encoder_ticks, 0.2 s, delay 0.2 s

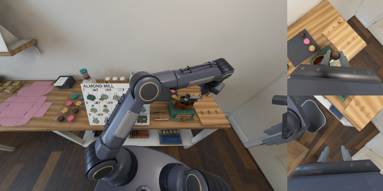R joints -1 -15 -17 98 -24 90 -78, 272 -412 281, 0 0 -100, 87 -50 0, 40. L joints -44 59 16 49 -38 68 30, 517 -243 231, 37 -21 -90, -51 -86 -1, 29. Torso joints 498. Base. Camera 47 16 658, 63 16 -76, 24 -97 0
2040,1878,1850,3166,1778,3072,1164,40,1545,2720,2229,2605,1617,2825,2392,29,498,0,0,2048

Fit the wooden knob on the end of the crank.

2041,1878,1849,3167,1779,3070,1164,40,1555,2723,2253,2611,1594,2824,2404,0,498,0,0,2048
